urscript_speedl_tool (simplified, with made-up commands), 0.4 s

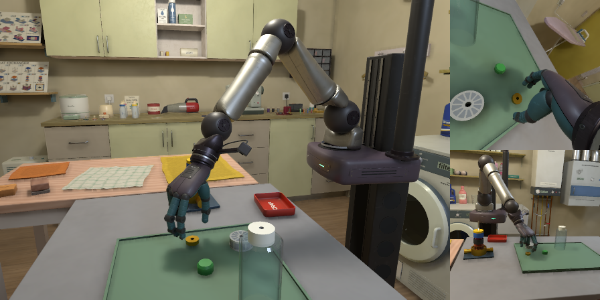R -74 310 602, 2 100 -1, -60 0 -80, 69, tips 15 4 125, 24 88 126, 6 89 125, -10 40 66, -21 39 60. Base. Camera 1187, 0 22 97, 100 0 0

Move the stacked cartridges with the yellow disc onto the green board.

speedl(in_tool([-0.092, -0.102, -0.169, -0.05, 0.35, 0.46]), a=5)
rq_move(73)
set_thumb([0.000, 0.000, 0.000])
set_index([0.000, 0.000, 0.000])
set_middle([0.000, 0.000, 0.000])
set_ring([0.000, 0.000, 0.000])
set_little([0.000, 0.000, 0.000])
set_base([0.000, 0.000, 0.000])
